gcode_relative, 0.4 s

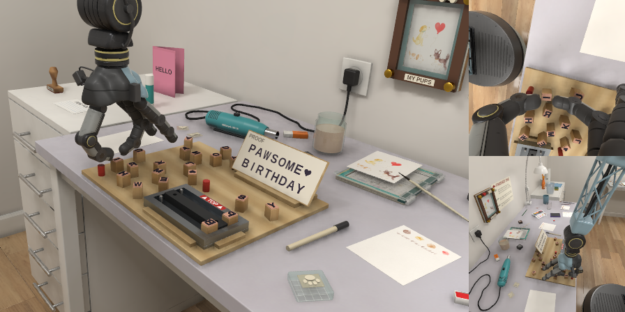R 515 41 41, 0 0 -100, 99 17 0, 18, tips 0 -22 158, 30 124 157, 0 20 161, -30 124 157. Base. Camera 75 -712 399, 66 65 -38, 72 -70 5

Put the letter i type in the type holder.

G91 G1 X0.2 Y0.3 Z-6.8 A0.0 B0.0 C0.0 S18.4
